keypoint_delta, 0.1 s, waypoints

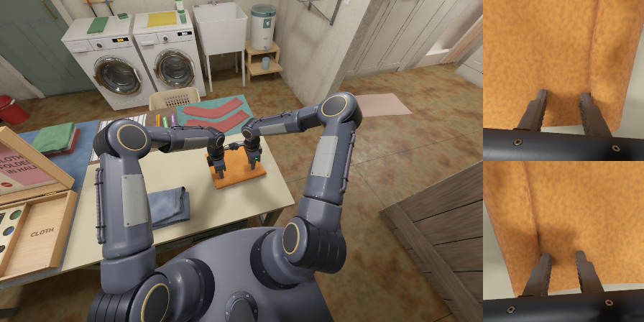R 49 719 469, 3 99 -10, -27 11 96, 30. L -100 718 422, 3 99 -11, 28 -11 -95, 40. Base. Head -16 56. Camera 1557, 0 83 56, 100 0 0

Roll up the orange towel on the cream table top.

R510501470501499497500500497 L508502473501498497501499497 B500500500
